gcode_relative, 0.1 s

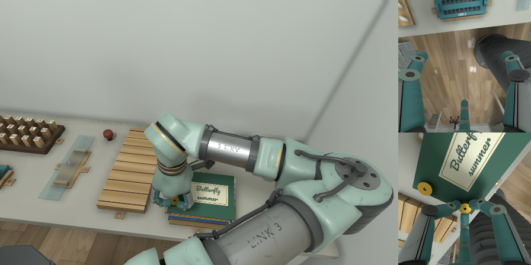R 286 -373 67, 0 0 -100, -91 42 0, 18, tips 0 -17 146, 16 8 146, -14 8 146. L 399 270 329, 0 0 -100, 0 -100 0, 142, tips 0 82 147, 71 -41 147, -71 -41 147. Base. Camera 13 -316 595, 65 -26 -71, -32 -94 5

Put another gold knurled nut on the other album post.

T1 G91 G1 X0.0 Y0.0 Z0.0 A0.0 B0.0 C-11.8 S2.8
